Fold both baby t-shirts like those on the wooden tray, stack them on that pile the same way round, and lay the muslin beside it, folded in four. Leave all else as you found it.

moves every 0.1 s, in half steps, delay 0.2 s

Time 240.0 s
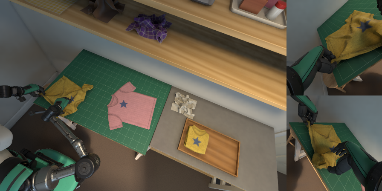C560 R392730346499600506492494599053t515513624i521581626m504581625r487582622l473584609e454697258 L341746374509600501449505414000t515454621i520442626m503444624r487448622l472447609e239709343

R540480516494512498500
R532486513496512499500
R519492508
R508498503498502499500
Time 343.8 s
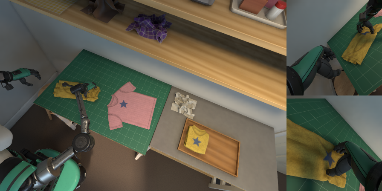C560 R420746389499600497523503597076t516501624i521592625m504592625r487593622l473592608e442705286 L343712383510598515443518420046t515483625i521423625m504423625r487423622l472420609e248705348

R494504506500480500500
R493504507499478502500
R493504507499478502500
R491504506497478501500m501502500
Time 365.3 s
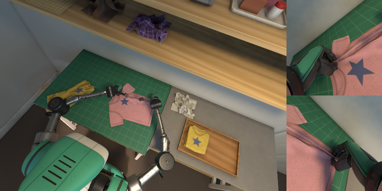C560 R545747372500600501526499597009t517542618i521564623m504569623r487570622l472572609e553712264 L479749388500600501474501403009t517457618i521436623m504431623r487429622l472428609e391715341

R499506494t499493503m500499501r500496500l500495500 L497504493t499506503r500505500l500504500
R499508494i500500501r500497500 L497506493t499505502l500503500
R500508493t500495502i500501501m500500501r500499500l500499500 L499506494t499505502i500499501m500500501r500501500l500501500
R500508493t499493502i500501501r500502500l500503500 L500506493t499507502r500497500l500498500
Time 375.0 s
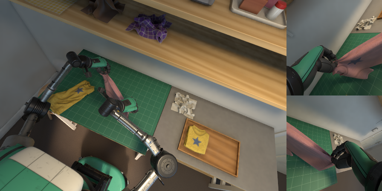C560 R496681328504600504581495558000t516545621i522560625m504558625r487555622l473556609e538658259 L459682387514599509418517445000t517454622i522440625m504443624r487446622l472444609e380685325

R448480473499518502500e453432506 L488482492502520497500
R450484475499518502500e455442504 L488486492502518497500
R454486479498516499500e455450504 L490486493502516497500
R460486484499514497500m500494498e455456504 L492486495501516496500
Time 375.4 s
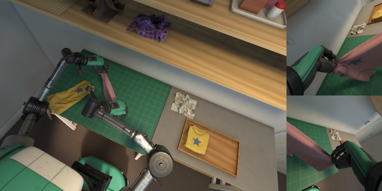C560 R484677322505600503589494545000t515545621i522560625m504558625r487554622l473556609e529640260 L457679386519598509411521459000t517454621i522440625m505443624r487446622l472444609e379684325

R465486484500512500500e461460498 L492488495501514496500
R471488486500510500500e464464496 L493490493501512498500
R482492491500508500500e478478497
Ri498486495 L498496499
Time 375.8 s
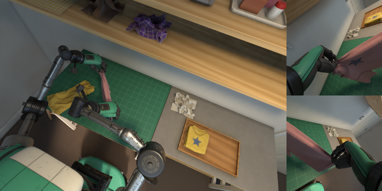C560 R476675318506600503593493535000t515546621i522560625m504558625r487554622l473556609e520631261 L455676385523597507408524469000t517454621i522440625m505443624r487446622l472444609e378684325

L500500500
hold
Ri500485495
hold
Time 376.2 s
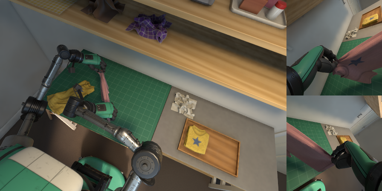C560 R473674317506600503595493532000t515545621i521560625m504558625r487554622l473556609e517628260 L454675384523597507407524472000t517454621i522440625m505443624r487446622l472444609e378683325

hold
Rr500499500l500499500
hold
B500501498
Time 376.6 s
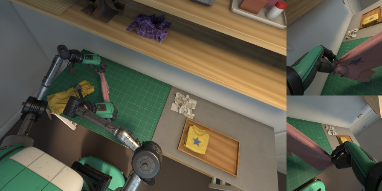C560 R473674317506600502595493532000t515545622i522559626m504558625r487554622l473556609e517628260 L454675384523597507407524472000t517454621i522440625m505443624r487446622l472444609e378683325

B501504490
B502509477
B503514463
B504519452
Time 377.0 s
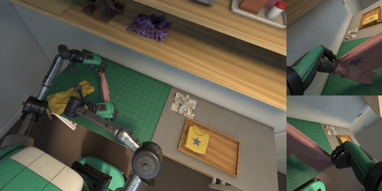C560 R474674317506600502595494531000t515545622i522559626m504558625r487553622l473555609e517628260 L456675384523597507407524473000t517454621i522440625m505443624r487446622l472444609e379683326

B505523442
B506527433
B507529427
R500500500 B508530423
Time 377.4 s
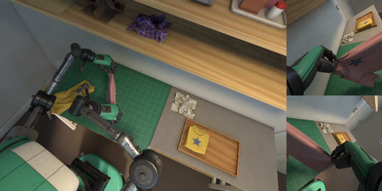C560 R480674315506600502598494518000t515545622i522559626m504558625r487553622l473555609e516628252 L471675384523597504404524486000t518454621i522440625m505443624r487446622l472444609e387683337

B508530422
B508530423
Rm501494497 B507529426
B506527432
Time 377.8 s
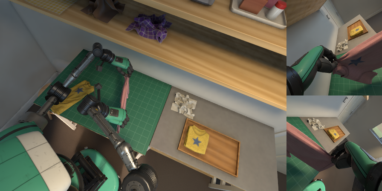C560 R490674310507600500600493496000t515545622i522559626m504558625r487553622l473555609e511628241 L496675379523597498403524507000t518453621i522440625m505443624r487446622l472444609e404683351

B505524440
B505520450
B504515462
B502510475
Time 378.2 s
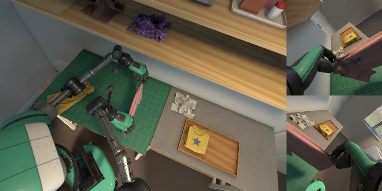C560 R498674303506600499597493476000t515545622i522559626m504558625r487553622l473555609e504628232 L518675370523597494406524527000t518453621i522440625m505443624r487446622l472444609e422683361

B500505488
hold
hold
hold
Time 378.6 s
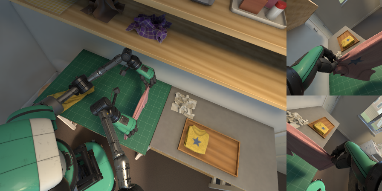C560 R501674300506600498595494468000t515545622i522559626m504558625r487553622l473555609e501628228 L526676365522597492409523534000t518453621i522440625m505444624r487446622l472444609e430683364

hold
hold
hold
hold
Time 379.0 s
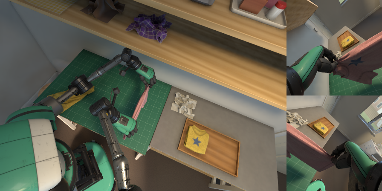C560 R500674300506600498595494468000t515545622i522559626m504558625r487553622l473555609e501628228 L526675365522597492409524534000t518453621i522440625m505444624r487446622l472444609e429683364

hold
hold
hold
hold
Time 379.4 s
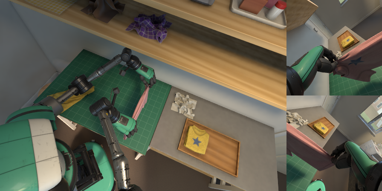C560 R500674300506600498595493468000t515545622i522559626m504558625r487553622l473555609e501628228 L526675365522597492409524534000t518453621i522440625m505444624r487446622l472444609e429683364

hold
hold
hold
hold
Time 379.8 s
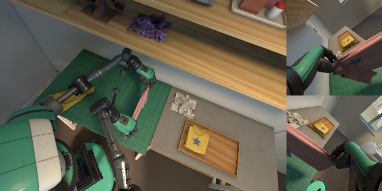C560 R500674300506600498595494468000t515545622i522559626m504558625r487553622l473555609e501628228 L526675365522597492409524534000t518453621i522440625m505444624r487446622l472444609e429683364

hold
hold
hold
hold
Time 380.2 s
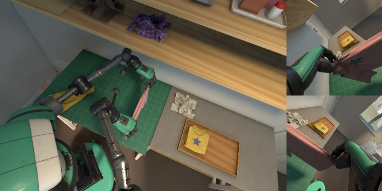C560 R500674300506600498595494468000t515545622i522559626m504558625r487553622l473555609e501628228 L526675365522597492409524534000t518453621i522440625m505444624r487446622l472444609e429683364

R510504495e497492491 L510502495
R523508491e494482480 L524506489
R533510486e493480474 L536510485m500503499
R540510483e495482471 L540510483
R544514481e497486472 L544514481
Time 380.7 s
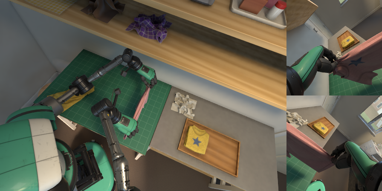C560 R503675299506600498595493468000t515545622i522559626m504558625r487553622l473555609e501626227 L528676364522597492409524534000t518453621i522440625m505444624r487446622l472444609e431683363

R545512482501502503500e497486472 L546510480
R544514481e502494475 L545512482i498515495
R541512481 L543512482499500497500
R536510485 L539510485
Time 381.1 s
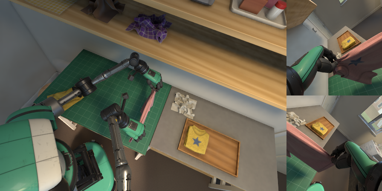C560 R512678296505600498595494468000t515545622i522559626m504558625r487553622l473555609e500623221 L537679360522597492409523534000t518453621i522440625m504444624r487446622l472444609e437681359

R526510489 L528508490t501484492
R509508497 L509508497m500503498l500501500
R491510503500500500500 L491510503502500501500
R478512507 L480512509
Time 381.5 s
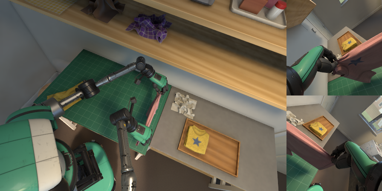C560 R519680292505600498594495468000t515545622i522559626m504558625r487553622l473555609e502624217 L545681357522597491409524534000t517454621i521440626m504444624r487446622l472444609e442679355

R476512508 L477512509m500503499
R477512509501500503500 L477514509
R477514509 L476516511
R475516510 L475516510501500503500
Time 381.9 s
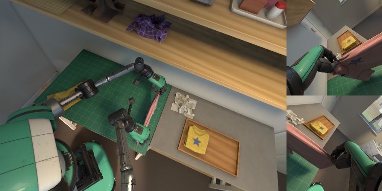C560 R516683294505600498594495468000t515545622i522559626m504558625r487553622l473555609e502625218 L542684358522597492409523535000t517454621i521440626m504444623r487446622l472445609e440682356

R469516511502500501500 L472516510
R466516512501500503500 L468514513501500503500r500501500
R466514512501500503500 L465514513501500503500
R465514513501500503500t503518492 L465516513501502503500
